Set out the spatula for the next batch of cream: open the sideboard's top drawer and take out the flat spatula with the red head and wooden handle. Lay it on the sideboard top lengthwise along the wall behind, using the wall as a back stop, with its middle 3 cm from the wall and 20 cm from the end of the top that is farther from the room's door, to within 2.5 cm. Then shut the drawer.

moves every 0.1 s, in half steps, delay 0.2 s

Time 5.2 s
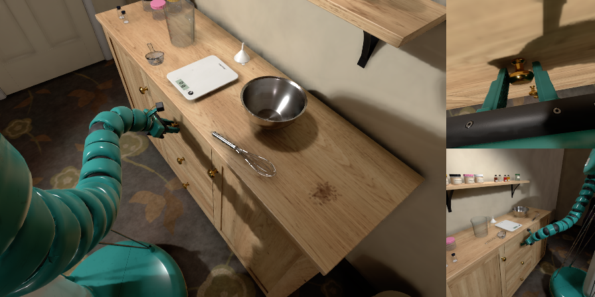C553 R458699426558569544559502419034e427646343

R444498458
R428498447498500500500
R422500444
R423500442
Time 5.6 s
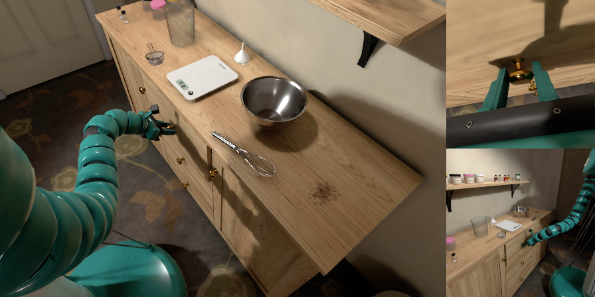C553 R453699422558568545559503419034e423648338

R423500442
R423500442
R423500442
R421502442
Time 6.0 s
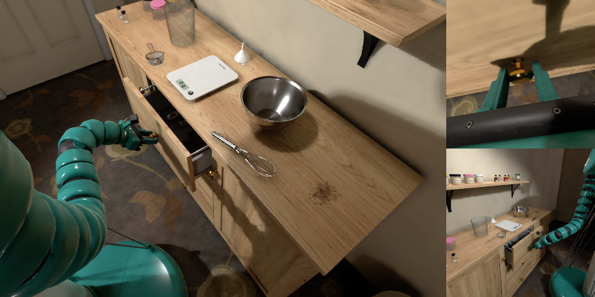C553 R438699411558568545559503419034e414650328

R421502442
R419502441
R421502442
R419502441
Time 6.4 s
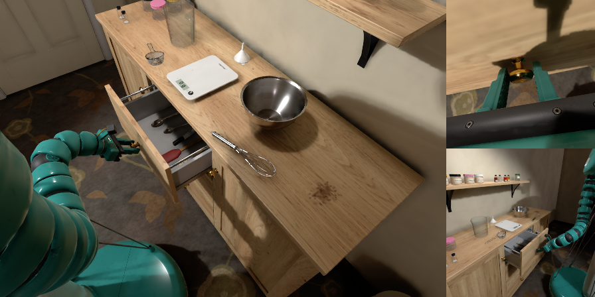C553 R423699400558568545559503419034e405650319

R421502442
R426502447
R437502453
R451502465
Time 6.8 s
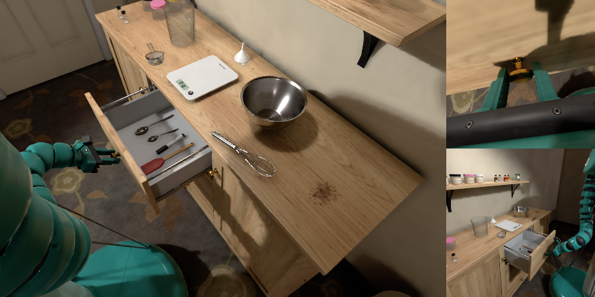C553 R408699389559567545559502419034e396649312

R468502476498500502526
R482502487
hold
hold
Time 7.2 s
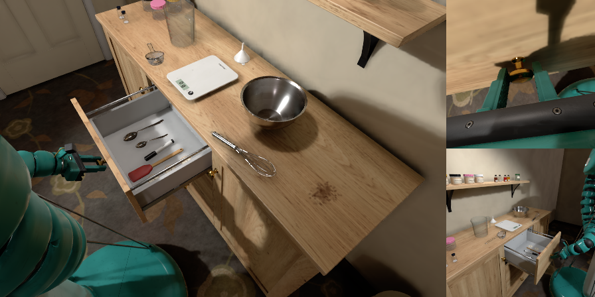C553 R399699382559567545559502419034e390648308

hold
hold
hold
hold
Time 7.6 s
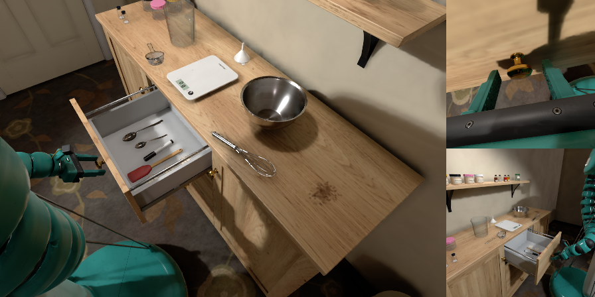C553 R397699381558568544559502419060e390648307

R496490499
R490480498498500500500
R475470502492502501500
R462460508486504502500
R448456521477506504500
